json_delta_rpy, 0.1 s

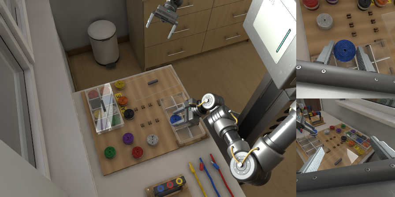R 468 -329 1012, 54 79 -27, 83 -47 30, 110. L 458 76 832, 65 -16 -75, -23 -97 0, 53. Base. Camera 676 609 1852, -9 -54 -83, -99 16 0

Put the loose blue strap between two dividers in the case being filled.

{"left": {"position": {"x": -13.6, "y": -16.3, "z": -0.4}, "rotation": {"roll": 0.0, "pitch": -0.1, "yaw": -3.3}, "grip": 0.39}}
